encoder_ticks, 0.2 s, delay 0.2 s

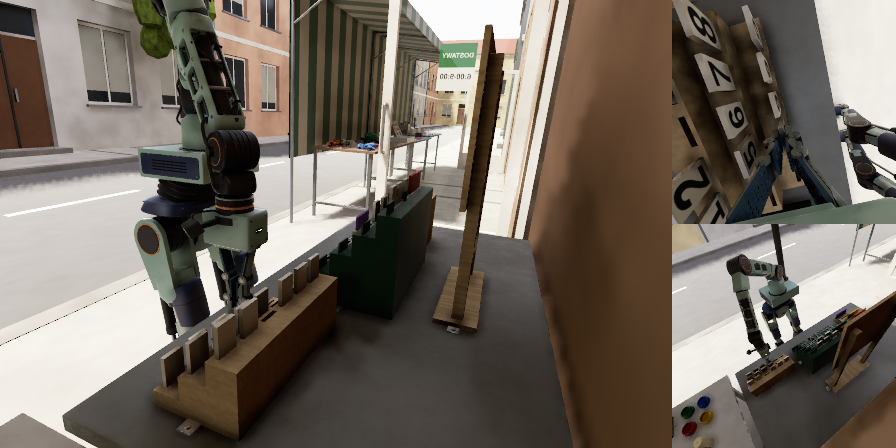R joints 59 54 18 97 -27 33 -113, 387 -369 73, 0 0 -100, -100 4 0, 6. Torso joints 434. Base. Camera 763 -888 422, -33 90 -29, 93 36 4
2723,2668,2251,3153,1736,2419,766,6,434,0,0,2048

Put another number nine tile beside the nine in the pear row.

2728,2652,2257,3159,1740,2429,763,0,434,0,0,2048
